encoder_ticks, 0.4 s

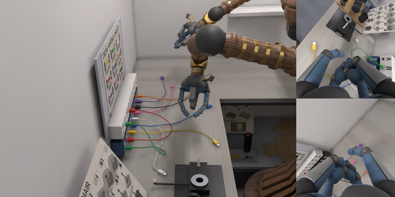R joints 88 110 -101 126 52 -33 -116, 702 -467 244, 78 5 -63, -63 -4 -78, 0, tips 0 27 137, 22 0 179, 0 -26 93, -23 1 179. L joints 14 110 -116 111 95 -106 -7, 580 151 155, 9 73 -68, 9 67 74, 0, tips 0 -27 137, 18 -1 178, 0 26 93, -18 0 179. Torso joints 189. Base. Camera 508 1443 962, 17 -85 -49, -98 -17 -6
3054,3295,900,3487,2635,1677,729,0,0,27,137,22,0,179,0,-26,93,-23,1,179,2204,3298,726,3308,3129,837,1965,0,0,-27,137,18,-1,178,0,26,93,-18,0,179,189,0,0,2048

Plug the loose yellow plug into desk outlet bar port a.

3054,3293,899,3487,2633,1676,729,0,0,35,121,22,0,178,0,-25,110,-23,1,179,2179,3275,716,3247,3269,831,2120,0,0,-34,122,17,0,178,0,24,109,-18,0,179,191,0,0,2048
